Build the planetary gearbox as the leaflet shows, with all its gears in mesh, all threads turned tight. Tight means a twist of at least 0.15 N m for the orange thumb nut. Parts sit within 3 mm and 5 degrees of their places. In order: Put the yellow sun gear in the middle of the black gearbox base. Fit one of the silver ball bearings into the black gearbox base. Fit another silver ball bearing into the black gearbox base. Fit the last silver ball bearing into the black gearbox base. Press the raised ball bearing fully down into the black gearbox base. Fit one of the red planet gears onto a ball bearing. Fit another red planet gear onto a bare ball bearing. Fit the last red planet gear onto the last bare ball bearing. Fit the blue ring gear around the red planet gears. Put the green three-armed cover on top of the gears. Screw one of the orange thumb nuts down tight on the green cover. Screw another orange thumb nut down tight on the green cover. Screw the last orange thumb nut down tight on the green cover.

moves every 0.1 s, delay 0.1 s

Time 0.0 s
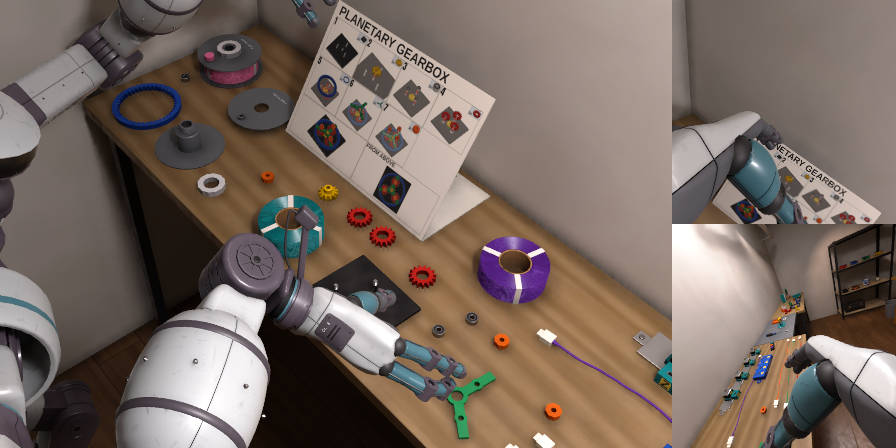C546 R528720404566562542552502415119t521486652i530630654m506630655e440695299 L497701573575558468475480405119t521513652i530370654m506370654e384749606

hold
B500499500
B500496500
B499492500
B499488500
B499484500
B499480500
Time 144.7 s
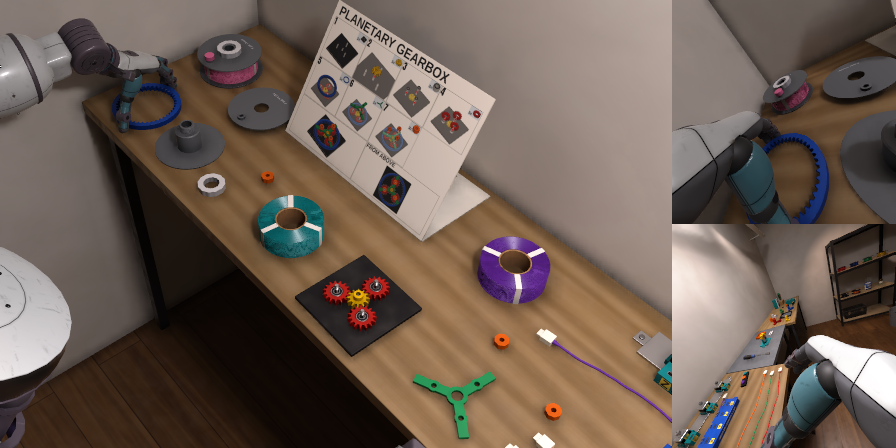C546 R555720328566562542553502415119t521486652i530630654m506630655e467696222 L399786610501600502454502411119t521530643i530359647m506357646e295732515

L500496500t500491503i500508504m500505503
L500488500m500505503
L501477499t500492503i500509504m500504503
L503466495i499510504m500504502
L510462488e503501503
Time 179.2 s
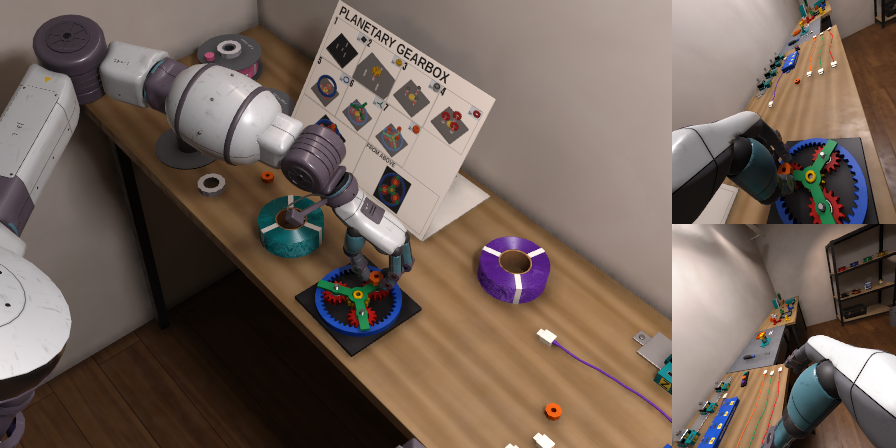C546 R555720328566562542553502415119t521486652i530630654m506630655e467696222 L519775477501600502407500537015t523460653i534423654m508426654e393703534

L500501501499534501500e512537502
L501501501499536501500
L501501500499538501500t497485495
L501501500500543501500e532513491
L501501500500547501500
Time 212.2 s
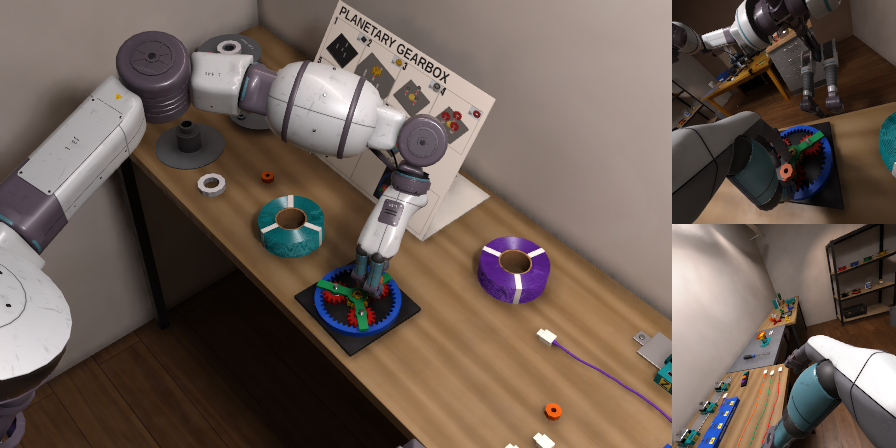C546 R555720328566562542553502415119t521486652i530630654m506630655e467696222 L520775477500600502534498594030t521467653i534416654m509416654e429701519

L499501500499449499500e452495523
L499501499499449499500
L499500499499452499500e456481513
L499500499498455498500
L499499499498468498500
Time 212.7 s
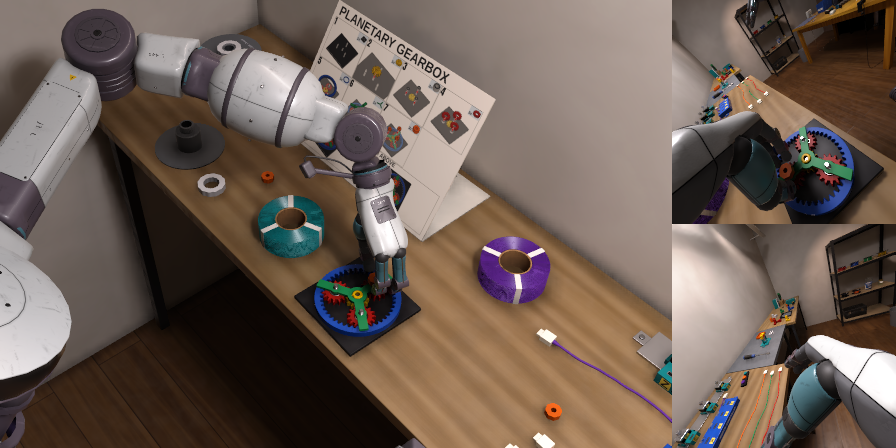C546 R555719328566562542553502415119t521486652i530630654m506630655e467696222 L520775477499600502449498586030t521467653i534416654m509416654e406697529

hold
L500500500499496499500
hold
hold
L500500500i500499500
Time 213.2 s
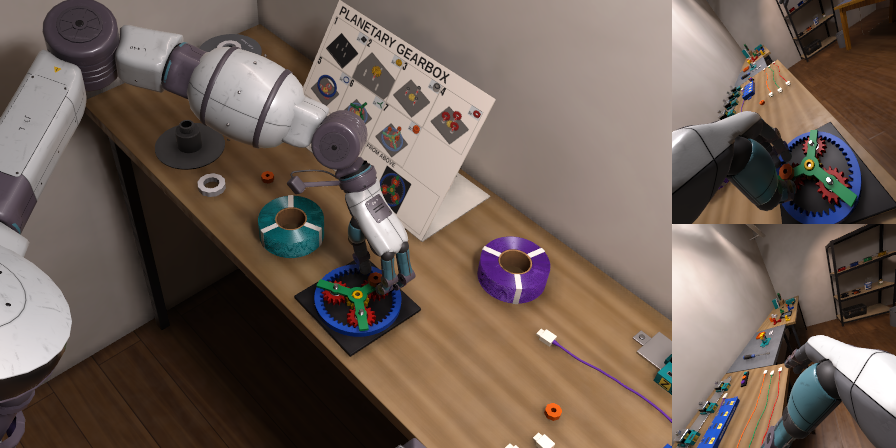C546 R555720328566562542553502415119t521486652i530630654m506630655e467696222 L520775477500600500432500573030t521467653i534416654m509416654e400693530

L500501500501500500500t500497500i500503500m500503500
Lm500504500e499506502
L500501500500501500500i500504500
L500501501500503500500t500497500i500504500m500504500e500511503
L500499500500508500500i500504500m500504500e503515503
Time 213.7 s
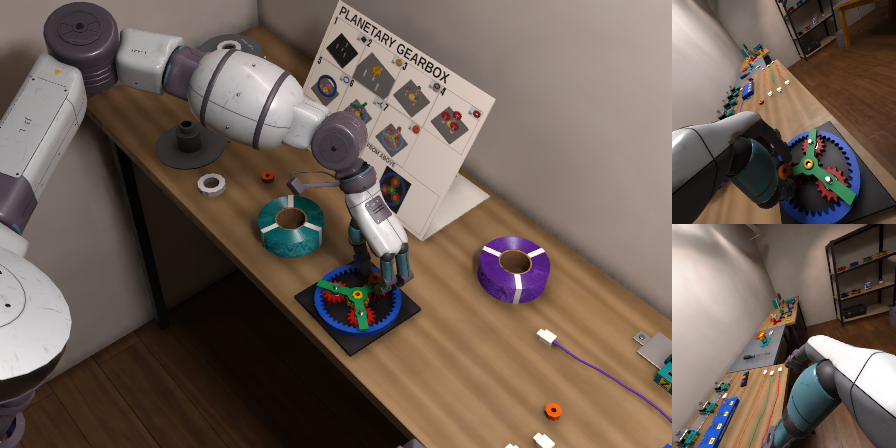C546 R555720328566562542553502415119t521486652i530630654m506630655e467696222 L520776477500600501433500574024t521464653i534420654m509420654e399695531

L500500500500522500500i500504500m500504500
L501500500500536500500t500498500i500503500e526521496
L502501500500546501500t500497500i500499500m500499500e539516489
L502501500500551501500
L501501500500555501500i499503499m500502499
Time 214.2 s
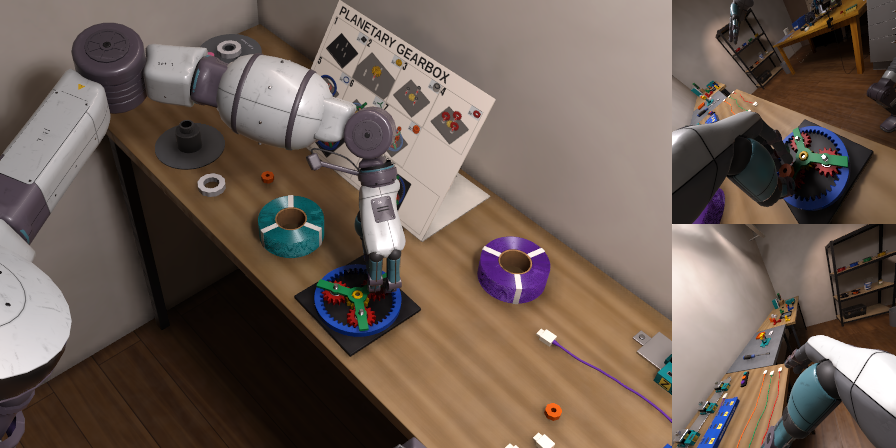C546 R555719328566562542552502415119t521486652i530630654m506630655e467696222 L520775477501600501482500598019t522462653i534422655m509423654e409704530

L501501499501556501500t501492498i499508498m500506498e553511474
L502500499501556501500t501486496i498511497m500509497e551502470
L501500499502557501500e549492467
L501500499502557501500t500486496i498510498m500507498e542489467
L501500499502557501500t500488496i499509498e535489471
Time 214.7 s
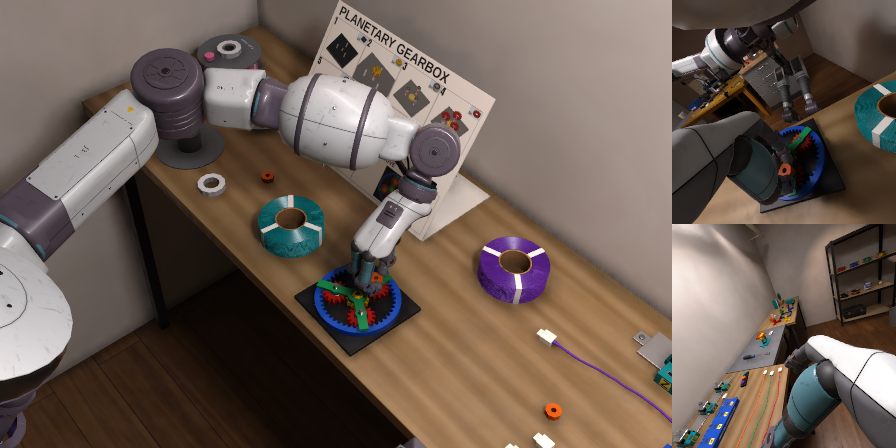C546 R555720328566562542552502415119t521486652i530630654m506630655e467696222 L520776477502600499574500567015t522460653i534424654m509425654e434708518

L501500499502556501500t500494498i500504499m500503499e526480473
L501500499503556500500t500499500i500500499m500501500e518476478
L500497499503541500500t500499500m500500499
L500494500t500499500i499500500m500500499
L500495502501490500500t500500499i499500500m500499500e499497500
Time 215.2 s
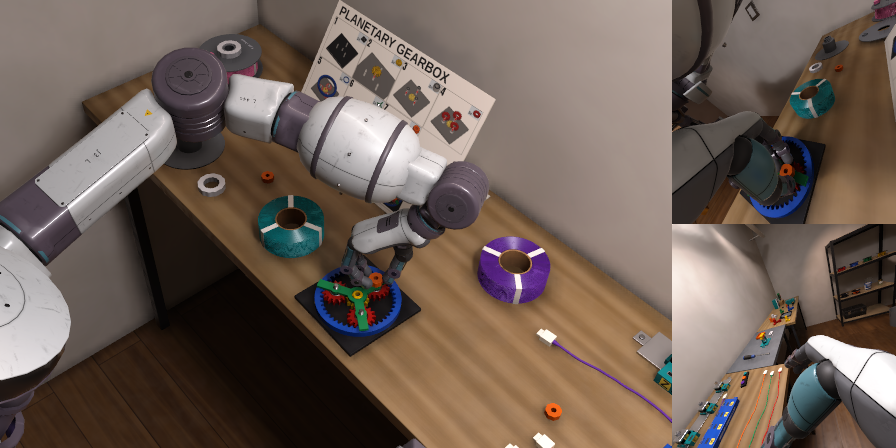C546 R555720328566562542553502415119t521486652i530630654m506630655e467696222 L520775476500600499599500488017t523461653i534422654m509425654e445700507

L501497502501466500500t500501500i500499500m500497500e494501505
L501500502501453500500t500505500i500495500m500494501
L500500502500450500500t499506500i500495500m500493500e484506516
L499500502499449500500t499505500i500495500
L499500501499449499500m500497500e469503525
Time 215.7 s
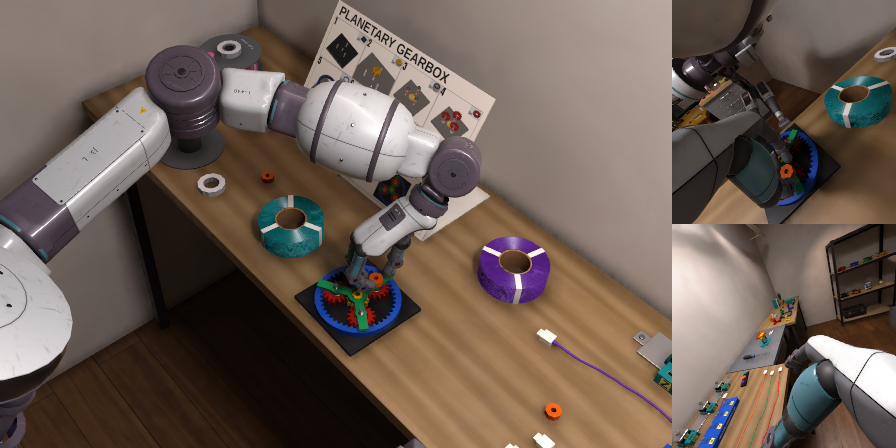C546 R555720328566562542553502415119t521486652i530630654m506630655e467696222 L521774476500600501586499550026t522465652i534418654m509419654e442702510

L499501502499449499500t500502501e465500526
L499501501499449499500m500499501
L499501501499449500500e453496527
L499500501499449499500e451500527
L498500501499449499500
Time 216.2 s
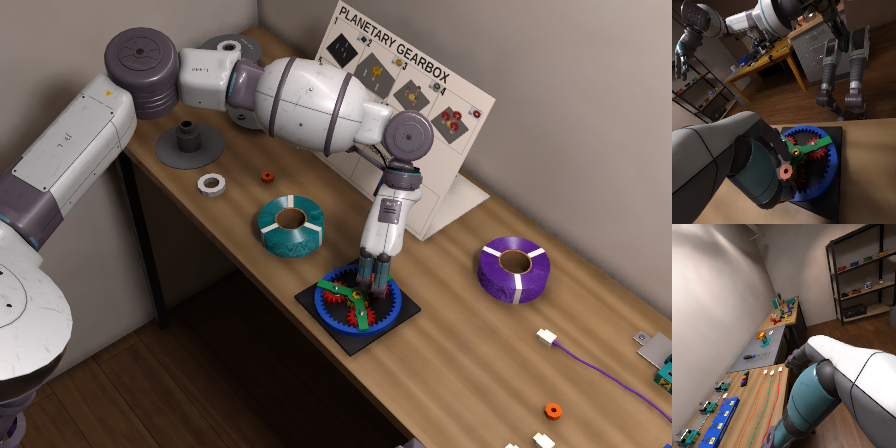C546 R555719328566562542553502415119t521486652i530630654m506630655e467696222 L520775477499600502513498599031t522468653i534416654m509416655e424702522

L498502501499449499500
L499500500499452498500
L499500499499456498500e462482509
L499500499499464498500
L499499499499479498500
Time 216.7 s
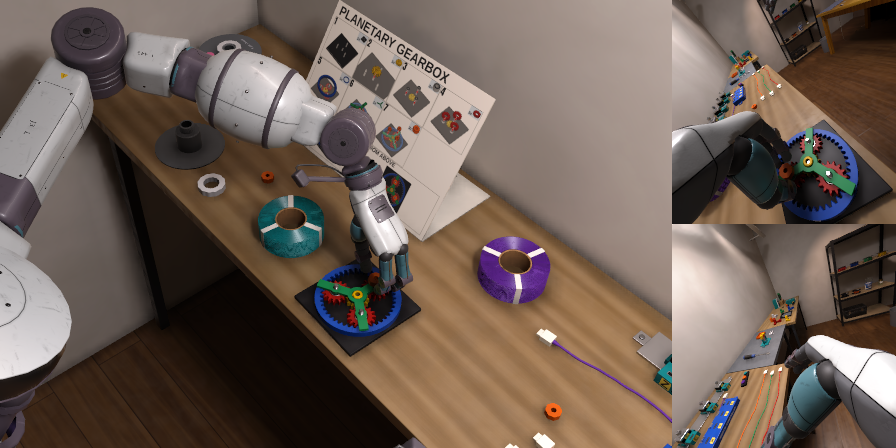C546 R555720328566562542553502415119t521486652i530630654m506630655e467696222 L520775477499600501435498576031t522468653i534416654m509416655e402698531

hold
hold
hold
hold
L500501500500502500500t500499500m500501500
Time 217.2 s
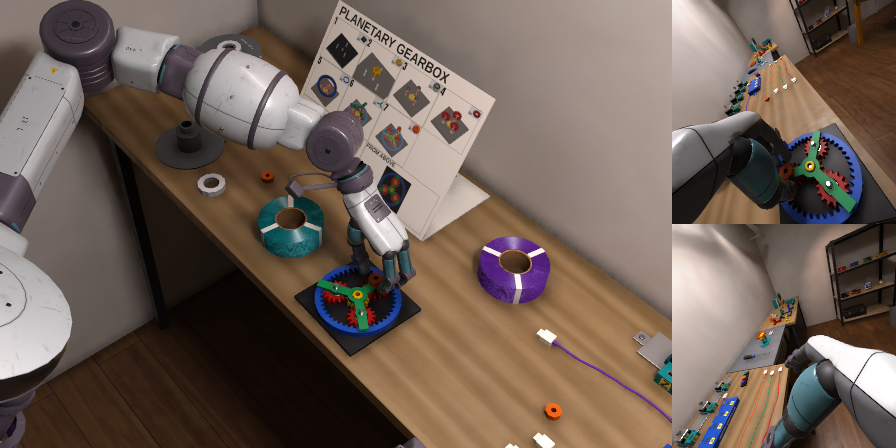C546 R555720328566562542553502415119t521486652i530630654m506630655e467696222 L520775477500600501427500568031t522468653i534416654m509416655e398694531

L500502500500505500500t500495500i500503500m500505500
L501502500500506500500t500492500i500507500m500508500e503514503
L501501500500506500500t500495500i500510500m500506500
L500501501500507500500t500495500i500504500m500506500
L500500500500508500500t499501500i500502500m500505500
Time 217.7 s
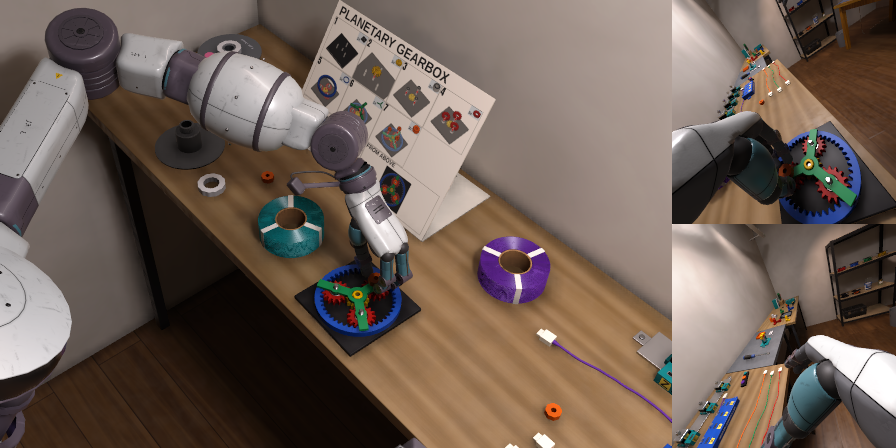C546 R555720328566562542553502415119t521486652i530630654m506630655e467696222 L520776477500600501433500574018t522462654i534423655m509423655e399699532

L500500500500515500500t500492498i499503499m500504498
L500501500500523500500t501486496i499506498m500505497
L500501500500529501500t501484495i499506498m500506496e523514495
L501500500500531501500t501485495i499507498e529508491
L501501499500529501500t501484495i498508497m499508496
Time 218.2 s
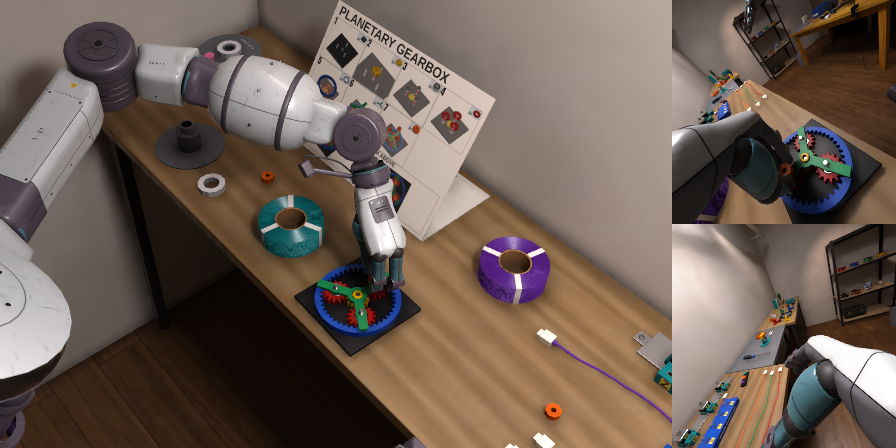C546 R555720328566562542553502415119t521486652i530630654m506630655e467696222 L520776477501600501465500593015t522459653i534423654m509425654e405705531

L501503499500526500500t501483494i498509497m499509496
L500503500500524500500t501481494i498509497e525505490
L501504500501523501500
L501504500501523501500
L501503500501523501500
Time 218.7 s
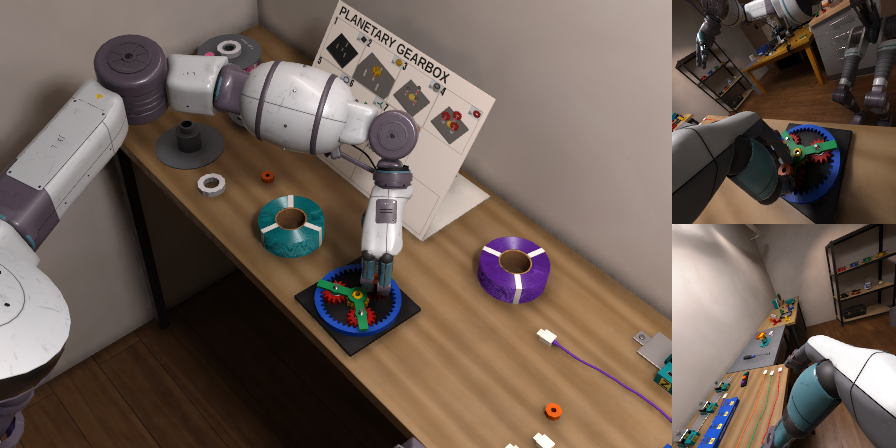C546 R555720328566562542553502415119t521486652i530630654m506630655e467696222 L520776477501600500510500600014t522459653i534424654m509426654e418708527

L501503500501523501500e524501487
L501504499501523501500
L500503499501524500500e521499487
L500503500501524500500
L500503500501523501500
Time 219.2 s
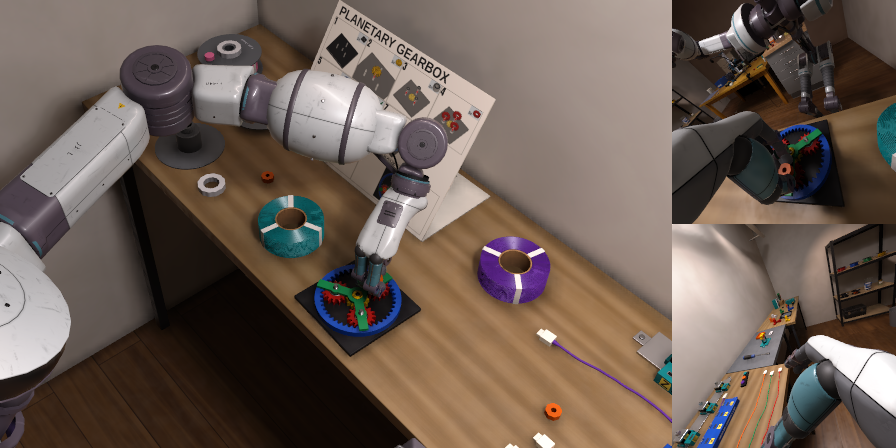C546 R555720328566562542553502415119t521486652i530630654m506630655e467696222 L520776477501600499550500587014t524459653i533423654m508426653e429709521

L500504500501522501500e518498487
L500503500501514500500t497481494i499510497m500506498e513496491
L499503501501506500500
hold
L499503501t494481494
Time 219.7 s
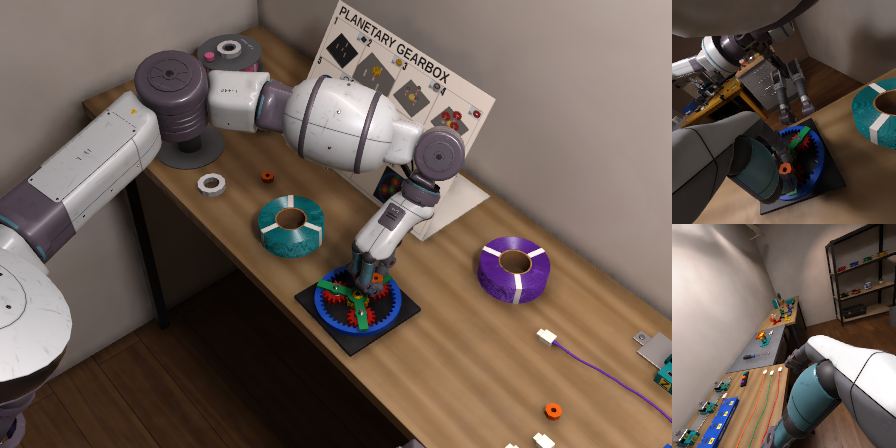C546 R555720328566562542553502415119t521486652i530630654m506630655e468696222 L520776476501600499570500572014t526459653i534423654m508427654e436708516

Lt495486495i499508497m500504498
L499501501502500501500t498495498i500503499m500501499
L498499502t500501500i500499500m500499500
L498497502502499501500
L499496502501497500500t500501500m500499500
L500496501501496500500i500499500m500499500
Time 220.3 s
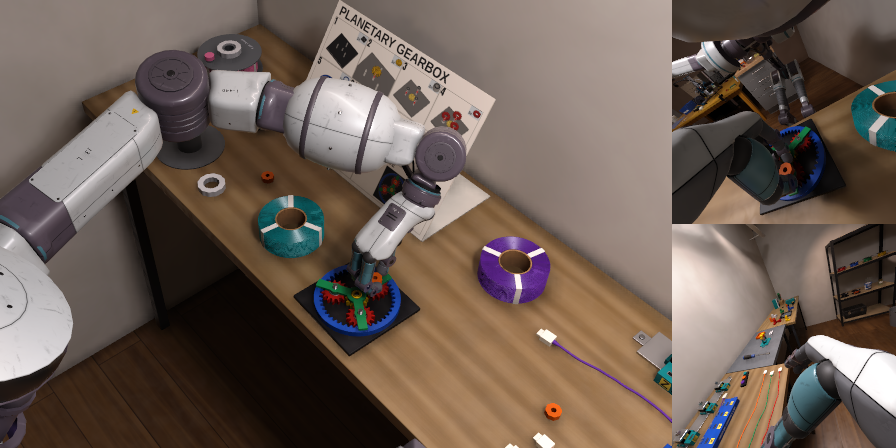C546 R555720328566562542553502415119t521486652i530630654m506630655e467696222 L520776477499600501569500572017t527461653i534421654m508426654e436708516

Lt500503500i500497500m500497500
L500499500500499500500t498506500i500493500m500491500
Lt497506500i500495500m501490500
Lt496504500i500498500m501493500
Lt497502500m501498500
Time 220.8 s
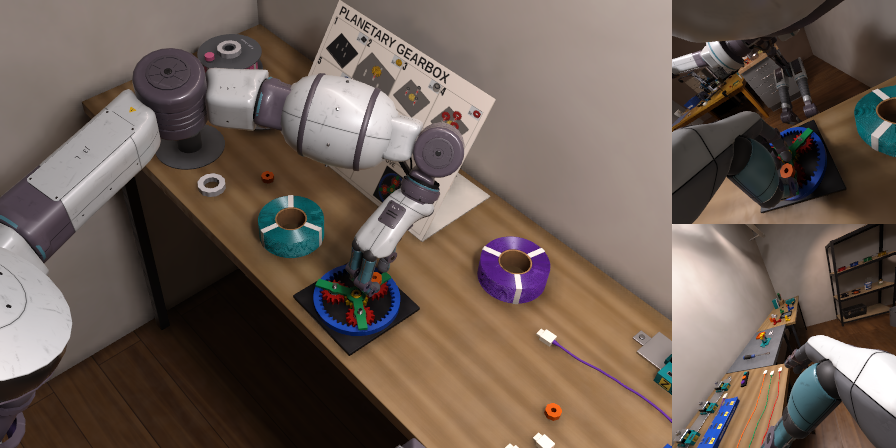C546 R555720328566562542553502415119t521486652i530630654m506630655e467696222 L520775477499600501566500575029t525466653i534415655m508418654e435708516

L501498499500498500500t498503500i500499500m500499500
L506491494500488500500t499505500i500496500m500497500
L514484487500478500500e496494501
L525485476500473499500e503492496
L534491467500472499500e512493490
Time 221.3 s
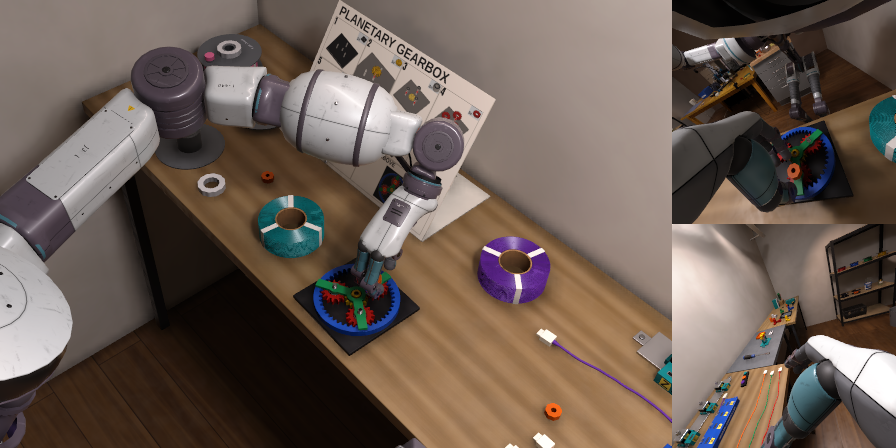C546 R555720328566562542553502415119t521486652i530630654m506630655e467696222 L523772474499600501554499584038t522471653i534412654m509413654e435707517

L540497462500472500500e515497487
L542499461499472499500e517497486
L542501460499472499500e517496485
L541500460499471498500e516493485
L541499460500471498500e515491484
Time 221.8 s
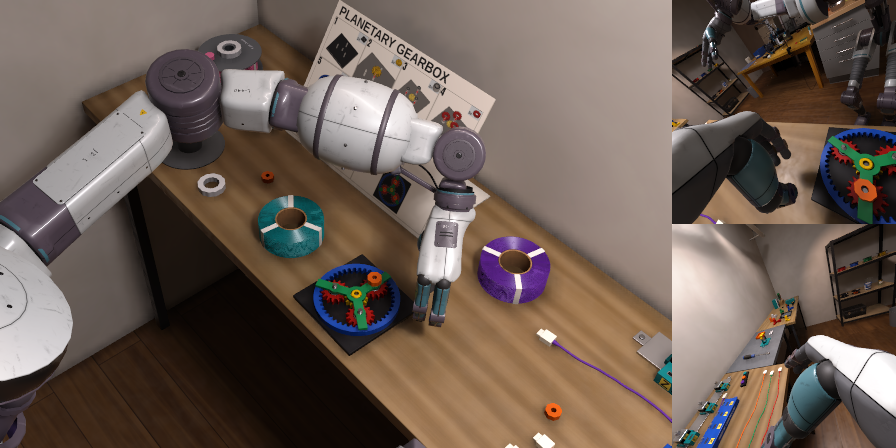C546 R555720328566562542552502415119t521486652i530630654m506630655e468696222 L543770456498600501507499600040t522472653i534412655m509412654e443704510

L541500460500472498500e516491482
L542500460499472498500e517487479
L542501460499471498500e518485476
L541500460500471498500e519480471
L541501460500472498500e521478465
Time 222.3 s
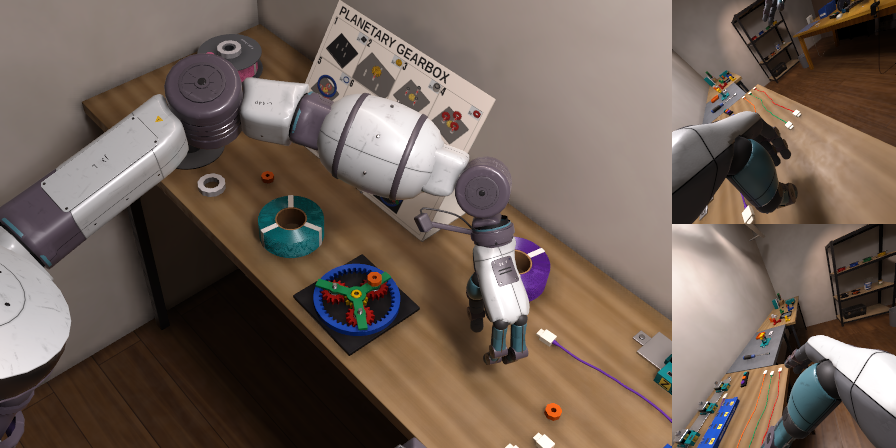C546 R555720328566562542552502415119t521486652i530630654m506630655e467696222 L564769436498600500457499590040t522472653i534412655m509412654e453698498

L541501461500472498500e521477461
L539506463500472498500e521484461
L531514470501471498500e519490466
L522521479501473498500e513492473
L512520489500481498500e507495484
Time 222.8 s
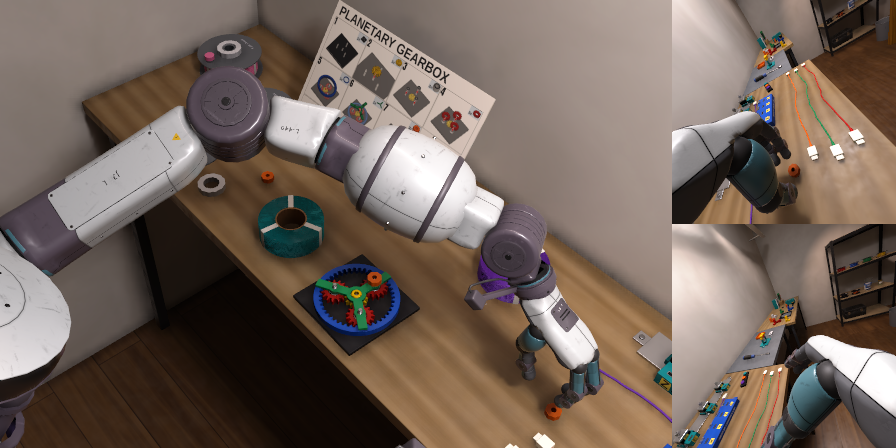C546 R555720328566562542552502415119t521486652i530630654m506630655e467696222 L584772417498600500419498558040t522472653i534412655m509412654e464689479

L504516496500490498500e504499493
L500510500e501502500
Le500506504
L500501500
hold
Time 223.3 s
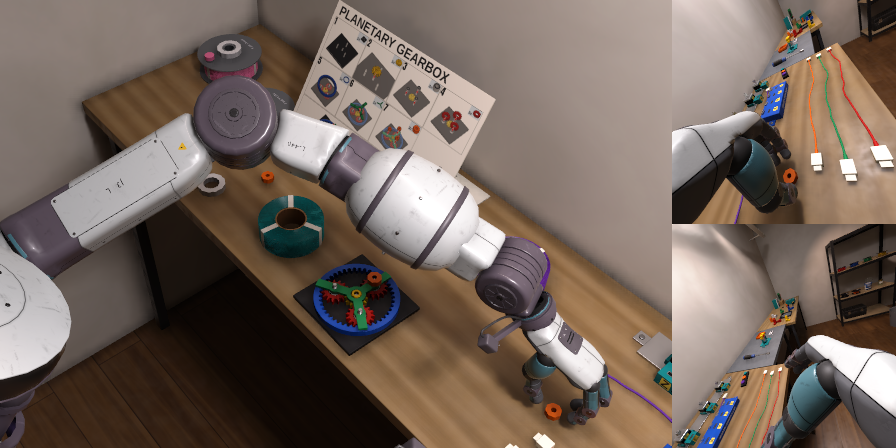C546 R555720328566562542553502415119t521486652i530630654m506630655e467696222 L587779415500600500410500543040t522472653i534412655m509412654e467690476

hold
hold
L500501500
L500503501e501506503
L500505501e500510506
L501505501e501511505
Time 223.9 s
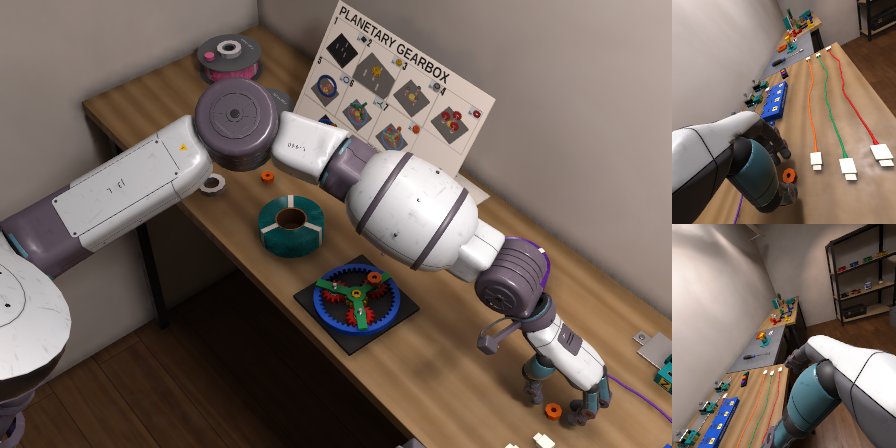C546 R555720328566562542553502415119t521486652i530630654m506630655e467696222 L587780415500600501410500543040t522472653i534412655m509412654e467691477

L500506500e501510504
L500506499e502510503
L500505499e501510504
L500506500e500511505
L500506501
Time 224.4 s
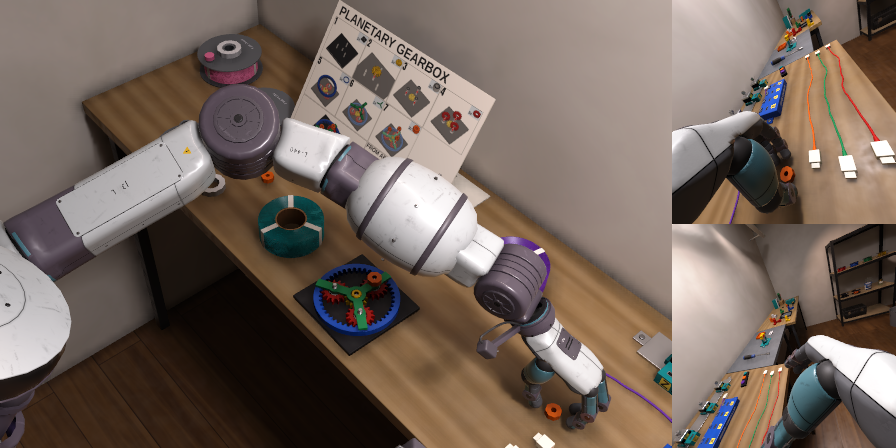C546 R555720328566562542553502415119t521486652i530630654m506630655e467696222 L587782415500600501410500543040t522472653i534412655m509412654e467696479

L500505501
L500504500
L500504500
L500503500
Li499500500
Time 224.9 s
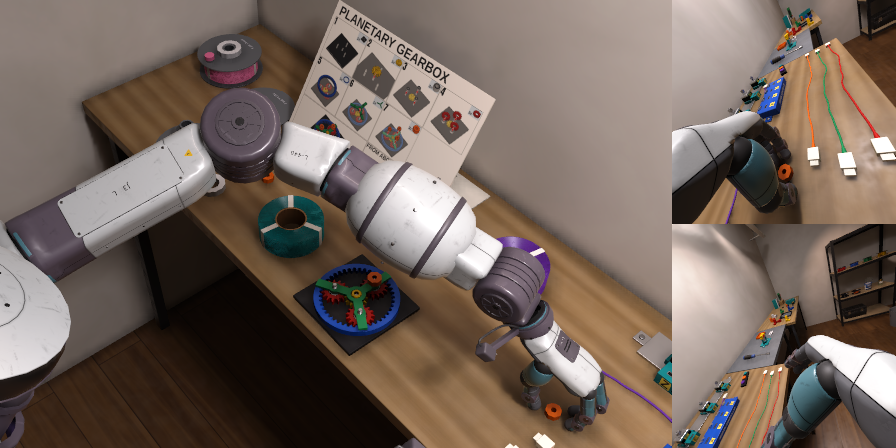C546 R555720328566562542553502415119t521486652i530630654m506630655e467696222 L587784415500600500410500543040t522472653i534412654m509412654e467699480

L500501500
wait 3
Lt499500501
hold
Lt500498500i500502500m500502500
L500501500t500495500i501505500m500505500
Lt500492499i501508500m500508500
Lt500489500i500510500m500510500
Lt500496499i500501500m500501500
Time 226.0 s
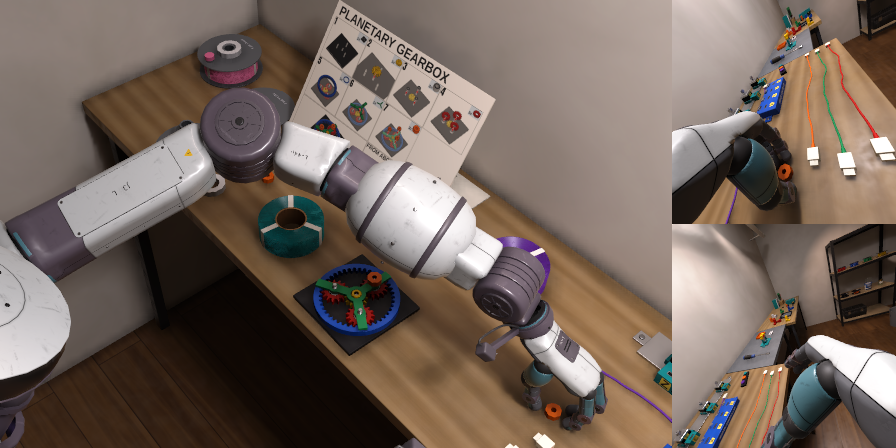C546 R555720328566562542553502415119t521486652i530630654m506630655e467696222 L587784415500600500410500543032t521469653i534416654m509417654e467699480

Lt501492498i499502499m500502499
Lt501488497i499505499m500504499
Li499506499m500506499
Lm500505499
Li500505499
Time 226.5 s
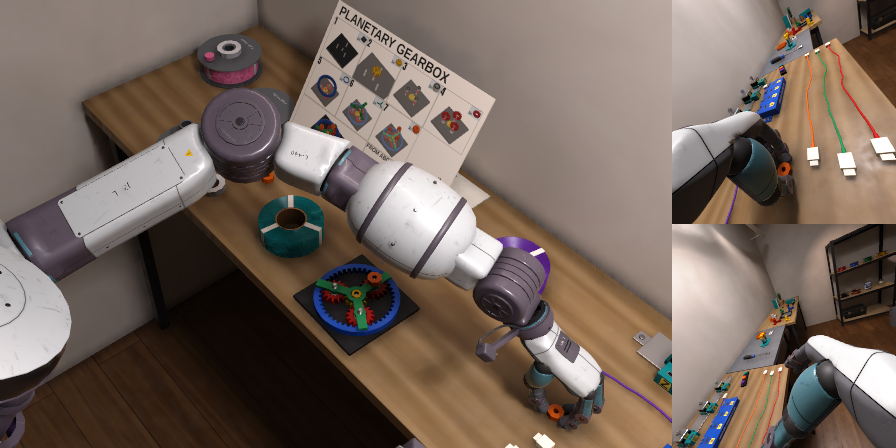C546 R555720328566562542553502415119t521486652i530630654m506630655e467696222 L587784415500600500410500543018t522459652i533421654m509422654e467699480

L500498500t500491498m500505498
L500490500
L498481501500496500500
L492474504500485500500
L486472507500475500500e486442487
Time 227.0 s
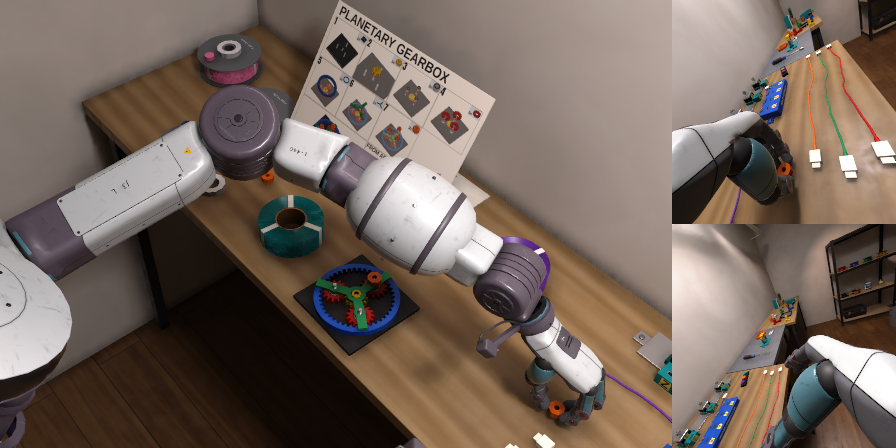C546 R555720328566562542553502415119t521486652i530630654m506630655e467696222 L587781415500600500409500541017t522460653i534422654m509422654e466697480

L478477512500471500500e482445491
L471485518500470500500e480463504
L466494523500469500500e480483517
L463496526500467500500e483498524
L459500526501464501500e486511528
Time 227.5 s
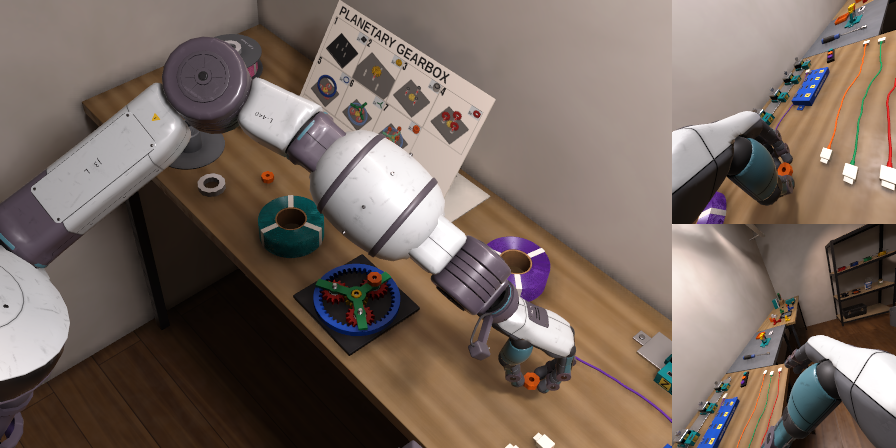C546 R555720328566562542553502415119t521486652i530630654m506630655e467696222 L575771422500600500400500492017t522460653i534422654m509422654e457675480

L457499526501463501500e488518529
L456500526501463501500e491517523
L457500527500463501500
L457501527500463501500
L456500526501463502500e493486499
